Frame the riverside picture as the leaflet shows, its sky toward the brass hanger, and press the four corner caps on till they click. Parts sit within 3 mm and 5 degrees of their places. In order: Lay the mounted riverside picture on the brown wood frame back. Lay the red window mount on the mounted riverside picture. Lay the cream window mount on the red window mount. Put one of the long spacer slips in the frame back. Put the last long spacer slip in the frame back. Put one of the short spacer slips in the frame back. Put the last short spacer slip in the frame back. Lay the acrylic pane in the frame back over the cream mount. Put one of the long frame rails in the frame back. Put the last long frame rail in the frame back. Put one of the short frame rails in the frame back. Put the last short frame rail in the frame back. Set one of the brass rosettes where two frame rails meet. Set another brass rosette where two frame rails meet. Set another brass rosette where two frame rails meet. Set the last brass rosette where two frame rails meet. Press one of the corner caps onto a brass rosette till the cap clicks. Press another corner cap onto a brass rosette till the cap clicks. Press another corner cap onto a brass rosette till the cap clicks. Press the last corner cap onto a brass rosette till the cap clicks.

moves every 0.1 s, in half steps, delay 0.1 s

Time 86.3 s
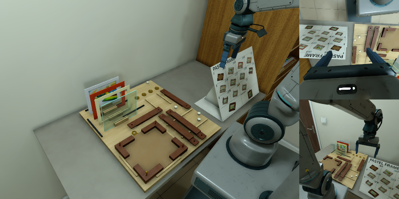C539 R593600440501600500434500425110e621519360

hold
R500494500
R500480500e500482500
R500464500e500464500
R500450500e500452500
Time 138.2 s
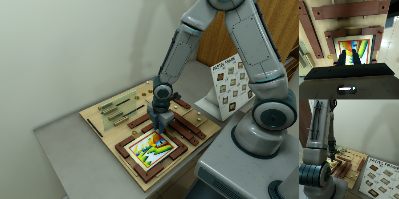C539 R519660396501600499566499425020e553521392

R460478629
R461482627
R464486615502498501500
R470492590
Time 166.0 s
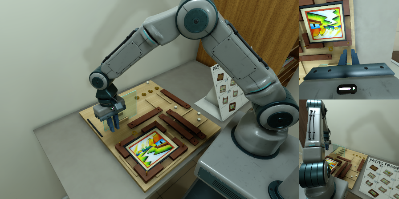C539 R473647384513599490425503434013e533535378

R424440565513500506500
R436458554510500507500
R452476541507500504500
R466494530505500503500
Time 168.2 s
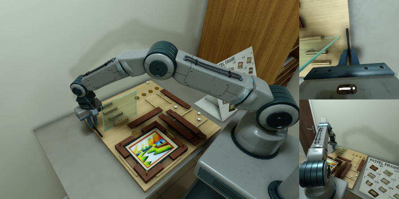C539 R444672409506600504424507435013e515571385

R499510502503500499507
R501520503
R501526503
R502522504500502500500
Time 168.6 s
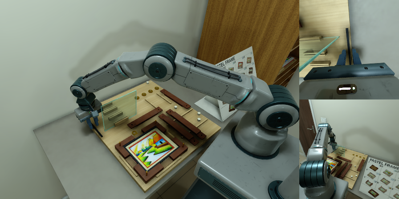C539 R444675409506600505424508435020e514573385

R501514503
hold
hold
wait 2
R500500500500500500480
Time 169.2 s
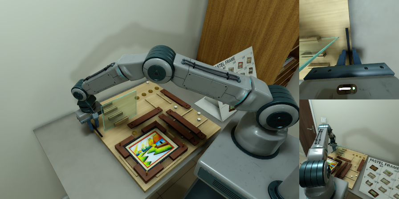C539 R444677410506600505424508436020e514575385

hold
hold
hold
R500492500
R500476500
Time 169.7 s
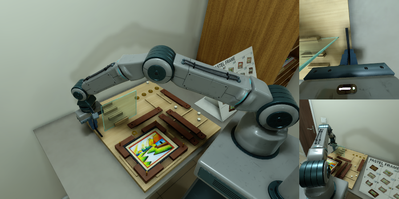C539 R444677410506600505424508436006e514575385

R504446498
R508412498
R512384496
R517370496500502500500
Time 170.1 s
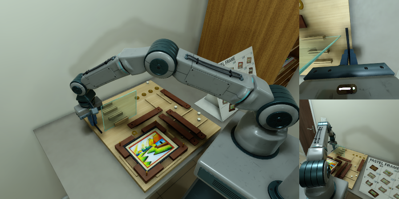C539 R445667409506600505424508436006e516567384

R517370496
R517378496
R517406496498502499500
R514440497
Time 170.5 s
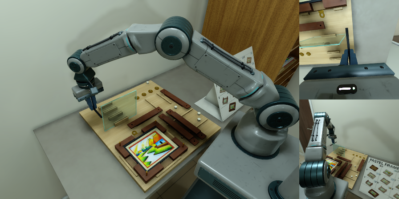C539 R448639408505600505423507437006e524548382

R516472498
R519488496500502500500
R525496495
R525498495499502502500
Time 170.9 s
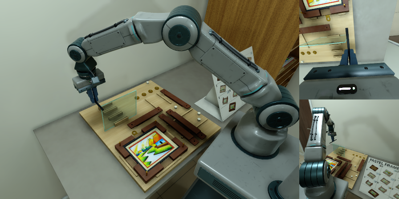C539 R452633408506600504422507438006e528542381

R524500496
R524500496500502500500
R525500495500504500500
R523500494
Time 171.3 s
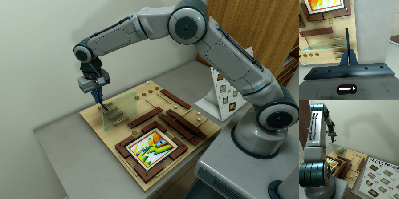C539 R456633407505600504421506438006e530539381

R525500495
R525500495500502500500
R525498495
R525498495500502500500
